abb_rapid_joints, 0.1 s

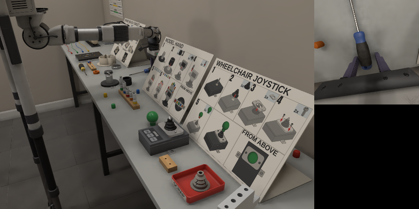R joints 20 86 -99 55 93 -80 43, 899 86 20, 0 1 -100, 15 99 1, 48. Torso joints 652. Base. Camera 7 -1273 541, 50 75 -43, 82 -57 -4
MoveAbsJ [20.1,86.2,-99.4,54.9,93.0,-80.0,43.2], vmax, fine, tool0;
g_MoveTo 48.1;
Set_torso [652.4];
Set_base [0.0,0.0,0.0];

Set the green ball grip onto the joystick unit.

MoveAbsJ [20.2,86.5,-99.2,55.2,93.0,-80.2,43.3], vmax, fine, tool0;
Set_base [-0.1,-0.2,0.0];
